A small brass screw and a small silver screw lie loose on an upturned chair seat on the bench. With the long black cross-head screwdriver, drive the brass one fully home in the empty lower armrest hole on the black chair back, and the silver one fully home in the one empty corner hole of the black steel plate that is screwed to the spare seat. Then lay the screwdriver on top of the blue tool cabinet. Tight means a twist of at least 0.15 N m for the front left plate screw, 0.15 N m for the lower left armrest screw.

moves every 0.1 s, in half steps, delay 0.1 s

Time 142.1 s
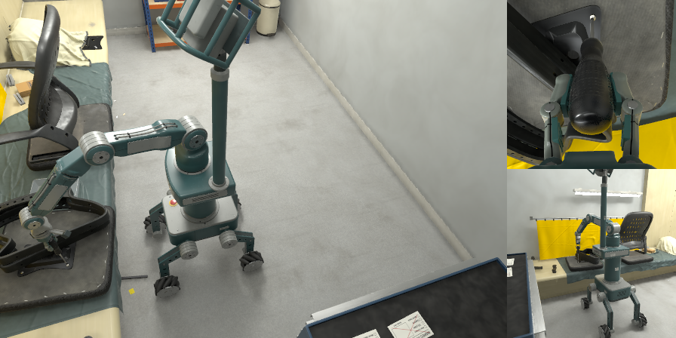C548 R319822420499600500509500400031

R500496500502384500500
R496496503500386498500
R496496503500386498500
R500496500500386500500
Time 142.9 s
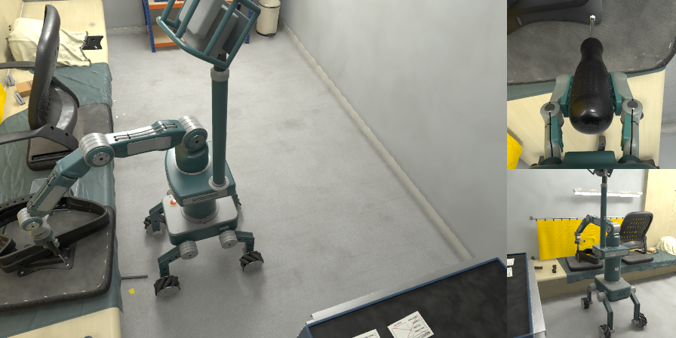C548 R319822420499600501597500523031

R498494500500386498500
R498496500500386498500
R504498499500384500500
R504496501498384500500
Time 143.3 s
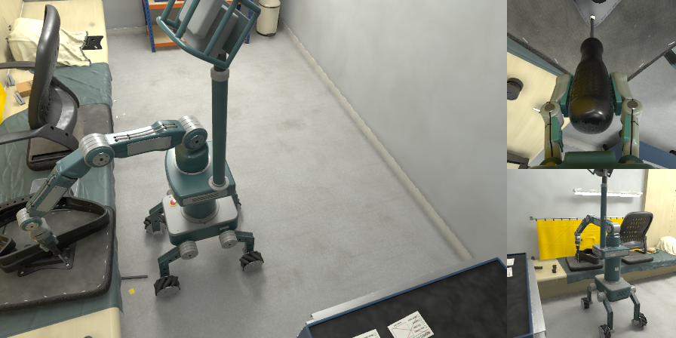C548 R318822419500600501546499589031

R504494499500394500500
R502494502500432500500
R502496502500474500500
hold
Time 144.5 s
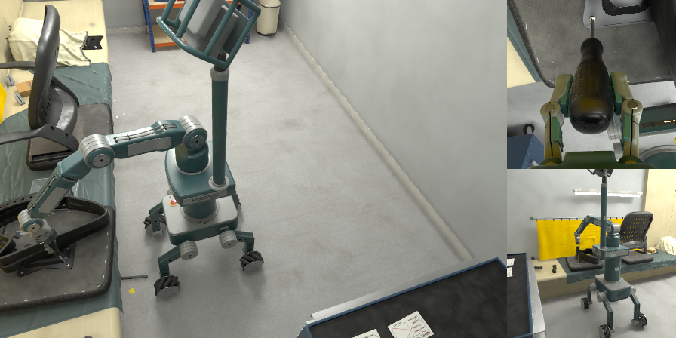C548 R318824419500600501499499600031

R498500502500612500500
R502500500500614502500
R503500504498616502500
R503500504498618502500
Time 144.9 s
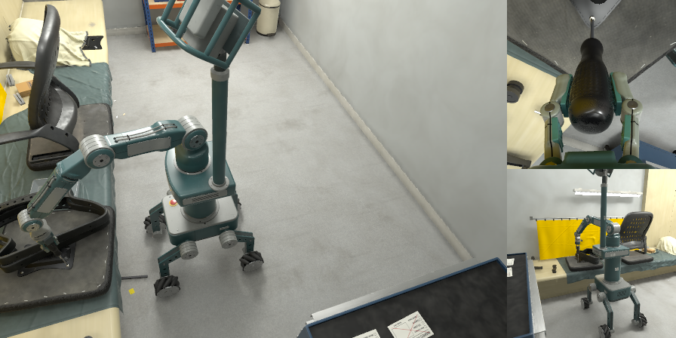C548 R318824419499600501573500568031

R499500506498618500500
R498500502500618500500
R502500502500616502500
R504500501501616504500
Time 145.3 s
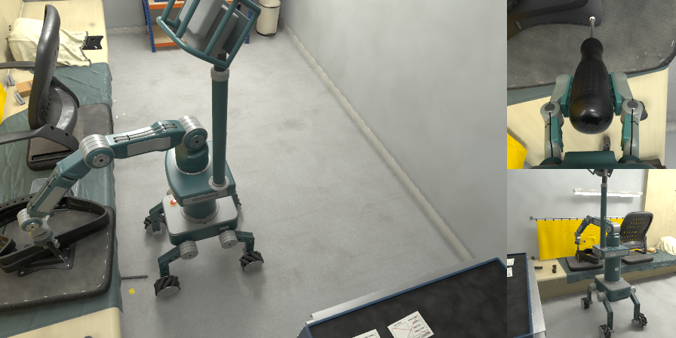C548 R318824420501600501600499499031

R503500506498616502500
R503500506498616502500
R504500503500616502500
R504500503500616502500
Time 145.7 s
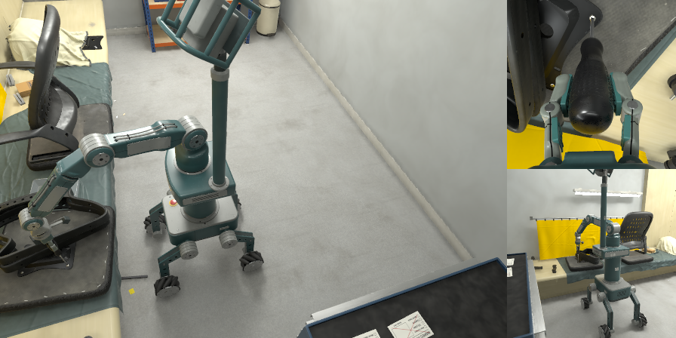C548 R319824420500600500565500424031

R504500501500616502500
R502500502500618500500
R502500502500616500500
R502500502500616500500
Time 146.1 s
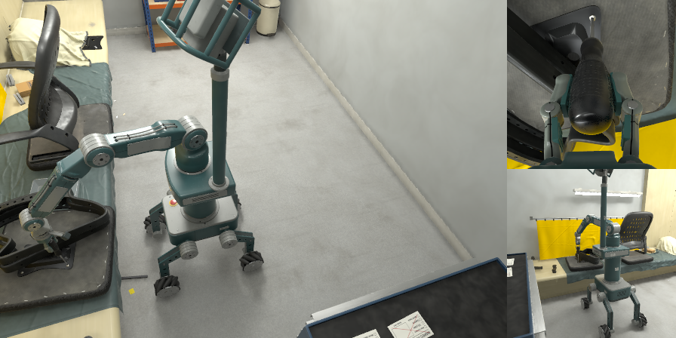C548 R319824420500600500485500401031

R504500499500618502500
R504500499500616502500
R500500500500616500500
R500500502498610500500
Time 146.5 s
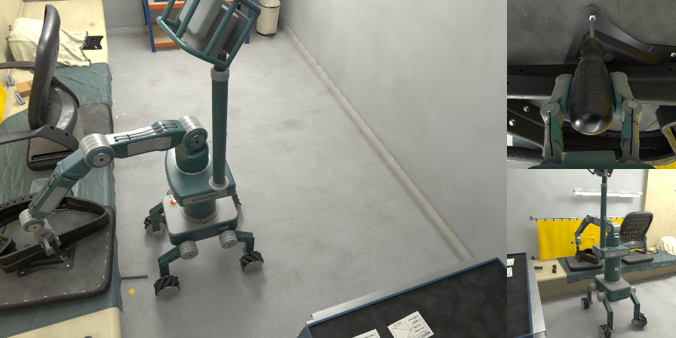C548 R319824419500600501415500447031

R504492501498570502500
R504484499500518502500
R500484502500458500500
R499492504500410498500
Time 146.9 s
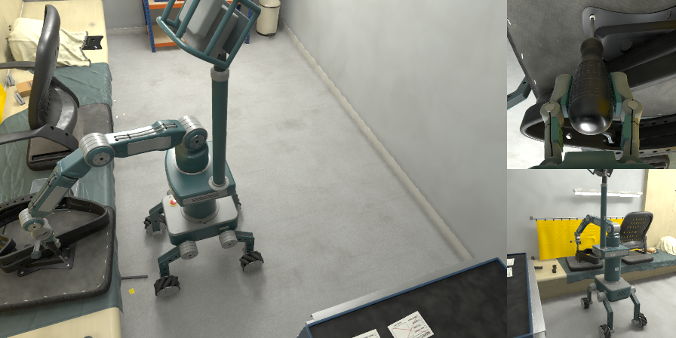C548 R319822419499600501402500479031

R503496504500390500500
R503496504500388500500
R501496504500384500500
R497496504500384498500
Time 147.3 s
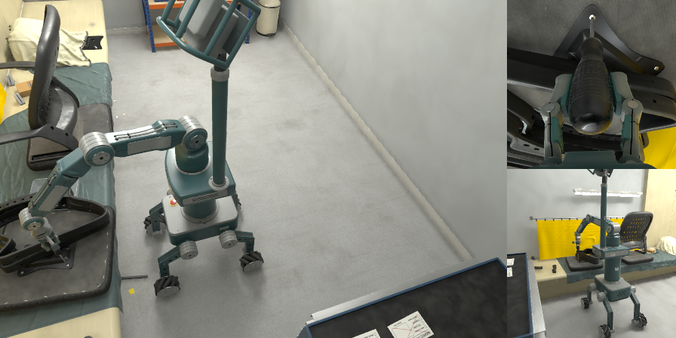C548 R319822420499600501448500415031

R498496502500386498500
R500496502500384500500
R500496502500386500500
R500494502500388500500
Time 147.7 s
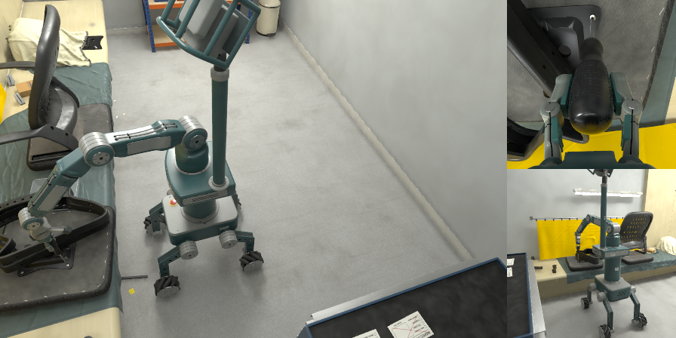C548 R319822420500600500530501405031

R500496502500384500500
R500496500500384500500
R500496500500384500500
R500496500500384500500
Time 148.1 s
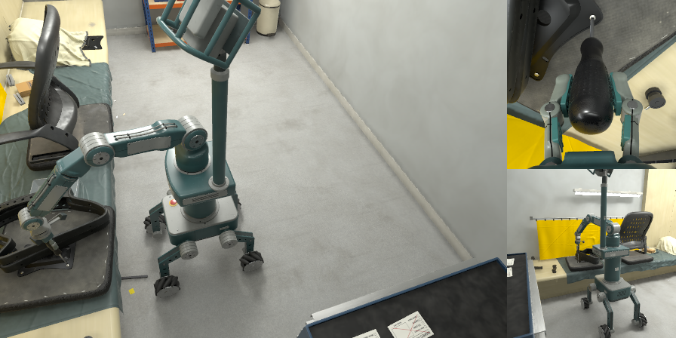C548 R319822420499600501592501460031

R500496500500384500500
R496496501500386498500
R500496500500386500500
R502496500500386500500
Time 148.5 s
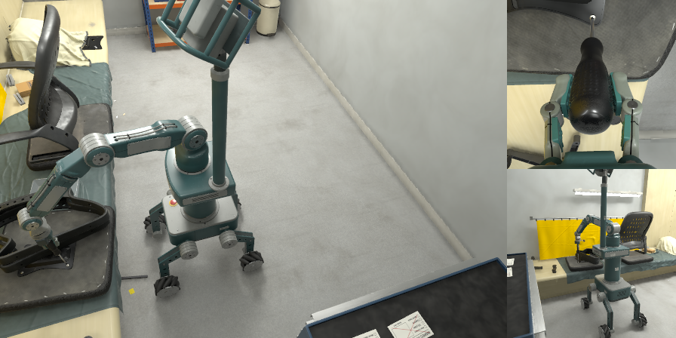C548 R318822419500600500590500544031

R504494499500386500500
R502494500500386500500
R502496500500386500500
R502496502500394500500
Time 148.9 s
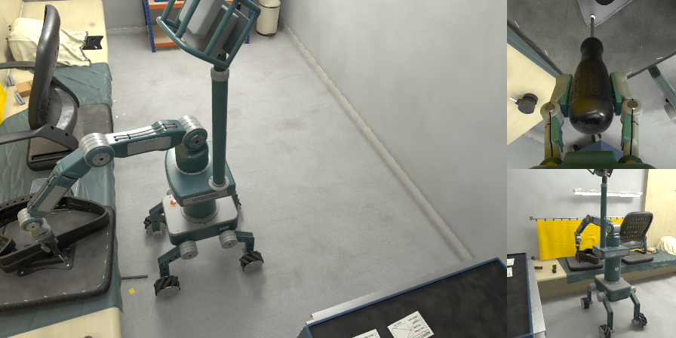C548 R319822419499600501527500596031

R504496501500432500500
R502494500500474500500
hold
hold
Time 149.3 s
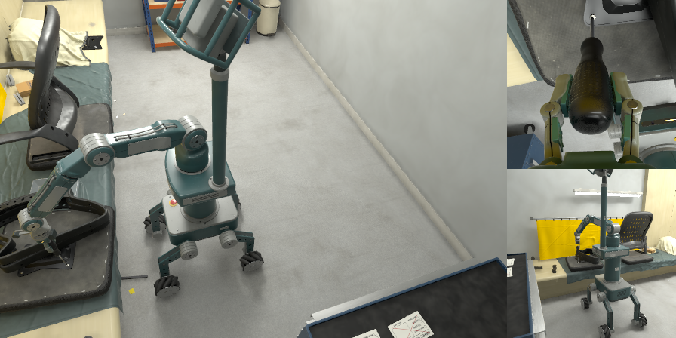C548 R319822419499600501486499599031

R502498502
R503500504
R503506504
R502510502
hold
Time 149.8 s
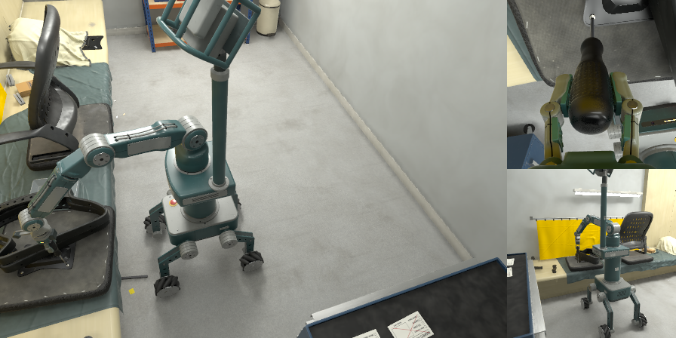C548 R319823419499600501486499599031

hold
R500500502
hold
R501500504498508500500
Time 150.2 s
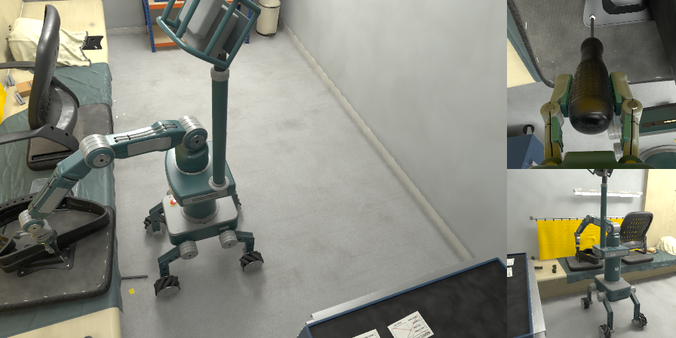C548 R319824419499600501486499599031

R501500504498548500500
R499500504498590500500
R498500500500610500500
R498500502500616500500
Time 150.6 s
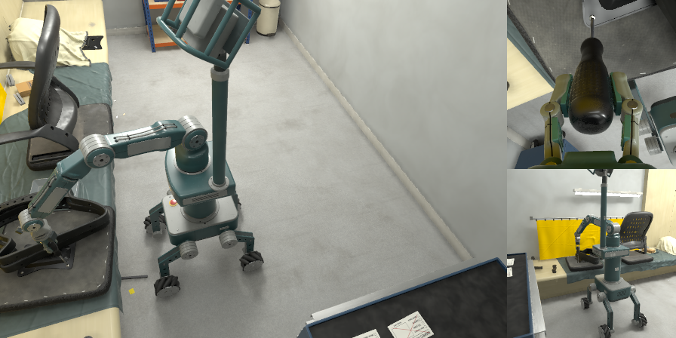C548 R319824419500600500529500596031

R502502502500616502500
R503500506498618502500
R503500504498618502500
R499502506498616500500
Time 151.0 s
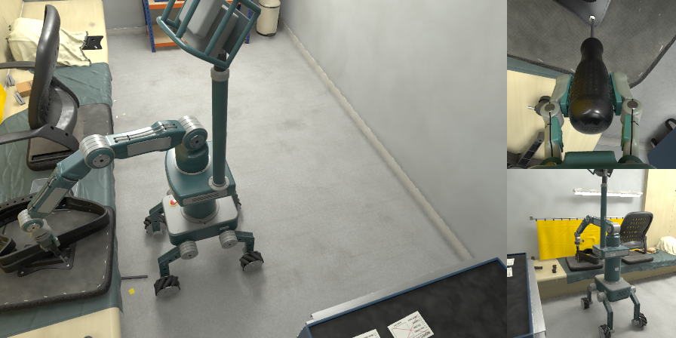C548 R319824419500600500591500541031

R498502502500618500500
R502500502500616502500
R506500503501616504500
R503502504500616502500
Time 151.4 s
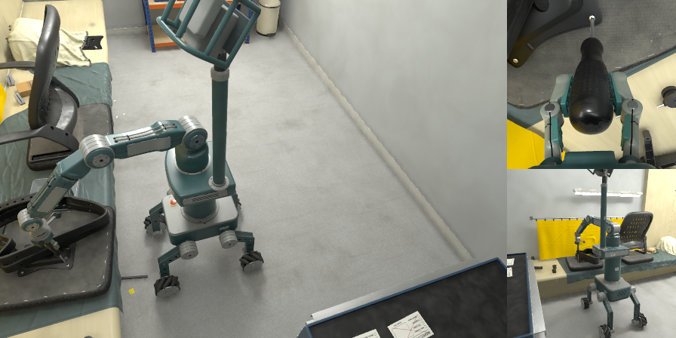C548 R318824419500600501594500467031

R501502504500616500500
R501502504500618500500
R504502503500616502500
R506502503500616502500
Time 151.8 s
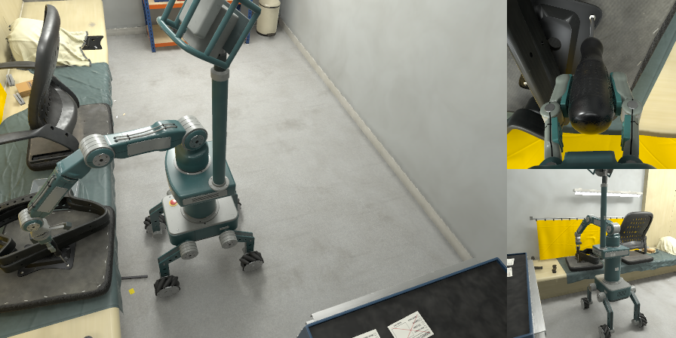C548 R318824420500600500526500404031

R506502501500616502500
R504502501500616500500
R504502503498616500500
R504502503498616500500
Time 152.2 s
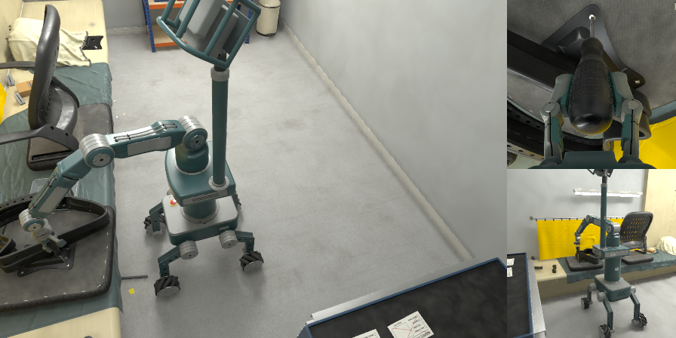C548 R319824420499600501444500417031

R502502498500616500500
R502500498500608500500
R502492502498568500500
R503486504498518500500
